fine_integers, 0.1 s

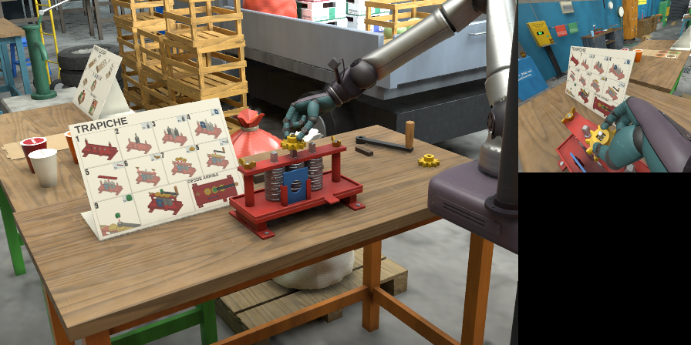R 521 258 209, -29 64 -71, 91 41 0, 12, tips 16 28 124, 16 65 125, 6 45 63, -10 43 56, -22 41 51. Base. Camera -736 1049 707, 81 -44 -37, -49 -87 -5
52057,25838,20904,-13251,-20391,-5421,1182,1604,2825,12401,1566,6547,12505,633,4467,6250,-1038,4288,5589,-2187,4141,5097,0,0,0

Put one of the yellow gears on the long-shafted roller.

52101,25777,20225,-13261,-20384,-5426,0,2021,6575,10655,2212,2809,10592,635,4470,6242,-1013,4234,5603,-2125,4064,5114,-3,12,1
